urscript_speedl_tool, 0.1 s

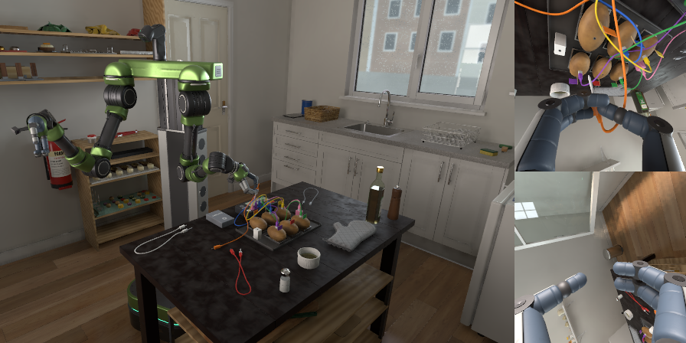R -749 326 1148, 37 52 -77, -17 85 50, 34, tips 0 -26 129, 12 24 131, -12 25 131. L 15 587 1453, 67 74 -10, 39 -24 89, 0, tips 0 5 127, 12 2 126, -12 -14 132. Base. Camera 1549, 1 32 95, 100 -2 0

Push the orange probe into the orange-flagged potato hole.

speedl(in_tool([0.000, 0.000, 0.000, 0.00, 0.00, 0.00]), a=5) # right
rq_move(187) # right
set_thumb([0.000, 0.000, 0.000]) # right
set_index([0.000, 0.000, 0.000]) # right
set_middle([0.000, 0.000, 0.000]) # right
speedl(in_tool([0.109, -0.008, 0.135, 0.48, 0.02, 0.27]), a=5) # left
rq_move(255) # left
set_thumb([0.000, 0.000, 0.000]) # left
set_index([0.000, 0.000, 0.000]) # left
set_middle([0.000, 0.000, 0.000]) # left
set_base([0.000, 0.000, 0.00])
